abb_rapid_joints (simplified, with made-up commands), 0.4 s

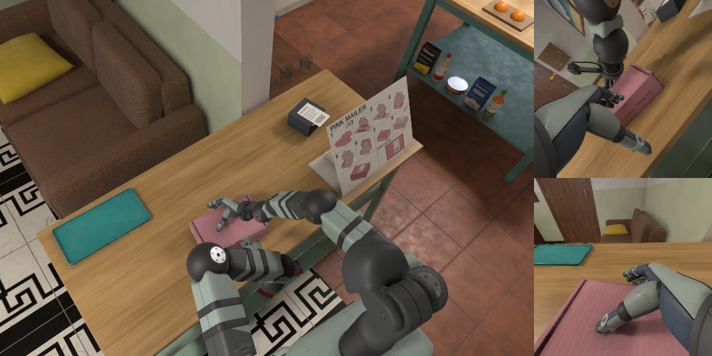R joints 94 -11 0 64 -21 21 44, 646 12 893, 12 74 -66, 97 -22 -7, 81, tips 12 -10 102, 18 90 104, 3 90 105, -11 90 102. L joints 99 -7 56 112 72 51 31, 439 -30 927, 20 -10 -97, -98 7 -21, 81, tips 13 10 103, 17 -86 105, 3 -91 105, -11 -90 102. Torso joints 816. Base. Camera 34 254 2120, 45 -33 -83, -53 -84 5
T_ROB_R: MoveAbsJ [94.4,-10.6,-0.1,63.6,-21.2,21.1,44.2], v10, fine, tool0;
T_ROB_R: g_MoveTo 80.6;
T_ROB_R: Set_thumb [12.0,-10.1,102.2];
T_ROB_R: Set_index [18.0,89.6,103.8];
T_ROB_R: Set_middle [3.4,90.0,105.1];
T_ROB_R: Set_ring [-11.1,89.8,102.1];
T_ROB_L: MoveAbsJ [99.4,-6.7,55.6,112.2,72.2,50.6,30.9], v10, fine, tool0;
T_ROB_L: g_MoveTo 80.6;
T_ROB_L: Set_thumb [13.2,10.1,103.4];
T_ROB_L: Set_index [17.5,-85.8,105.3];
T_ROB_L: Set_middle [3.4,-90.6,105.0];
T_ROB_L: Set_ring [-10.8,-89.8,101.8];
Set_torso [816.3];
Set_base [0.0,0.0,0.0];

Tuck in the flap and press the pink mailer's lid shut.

T_ROB_R: MoveAbsJ [93.1,-10.8,-0.7,62.7,-21.7,22.5,42.8], v20, fine, tool0;
T_ROB_R: g_MoveTo 73.2;
T_ROB_R: Set_thumb [10.7,-6.2,102.6];
T_ROB_R: Set_middle [3.4,89.8,105.0];
T_ROB_R: Set_ring [-10.4,89.0,102.3];
T_ROB_L: MoveAbsJ [99.5,-6.5,55.6,112.0,71.8,50.4,30.3], v10, fine, tool0;
T_ROB_L: Set_thumb [13.1,10.1,103.6];
T_ROB_L: Set_index [17.7,-90.1,104.2];
T_ROB_L: Set_middle [3.3,-90.1,105.1];
T_ROB_L: Set_ring [-10.8,-90.7,101.9];
